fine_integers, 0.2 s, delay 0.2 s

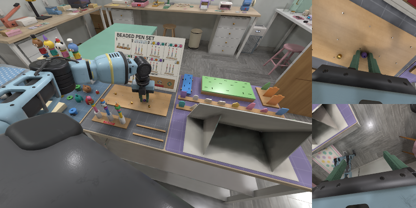R 389 -467 352, 0 0 -100, 0 -100 0, 110. L 570 337 13, -1 1 -100, 43 -90 -1, 24. Base. Head 30 48. Camera 184 39 515, 58 33 -74, 50 -87 0
38947,-46715,35209,-31406,-3,3,11000,57008,33674,1346,-30550,-6955,182,2366,0,0,0,5212,8390

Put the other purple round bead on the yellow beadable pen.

38953,-46714,35205,-31408,-4,5,11000,57009,33674,1358,-30549,-6957,178,1752,3,8,0,5188,8386
